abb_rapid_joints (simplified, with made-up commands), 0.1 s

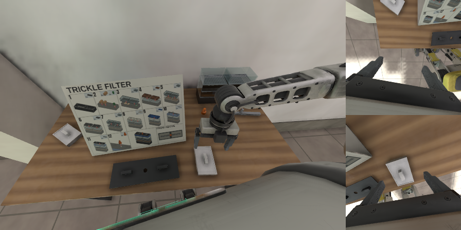R joints 86 63 -111 135 -97 74 91, 247 -206 93, -20 6 -98, -32 -95 1, 104. L joints 122 98 -94 128 -75 114 10, 260 391 301, 0 0 -100, -40 -91 0, 104. Torso joints 426. Base. Head -15 52. Camera 113 -19 512, 59 -16 -79, -26 -97 0
T_ROB_R: MoveAbsJ [85.6,63.4,-110.8,135.4,-97.1,74.3,90.6], v10, fine, tool0;
T_ROB_R: g_MoveTo 104.4;
T_ROB_L: MoveAbsJ [121.9,97.8,-93.7,128.4,-75.2,114.2,10.1], v10, fine, tool0;
T_ROB_L: g_MoveTo 104.4;
Set_torso [425.6];
Set_base [0.0,0.0,0.0];
Set_head [-14.9,52.0];

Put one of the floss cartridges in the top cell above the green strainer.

T_ROB_R: MoveAbsJ [83.2,59.8,-111.5,135.7,-97.6,73.4,90.2], v200, fine, tool0;
Set_base [0.0,0.1,0.0];
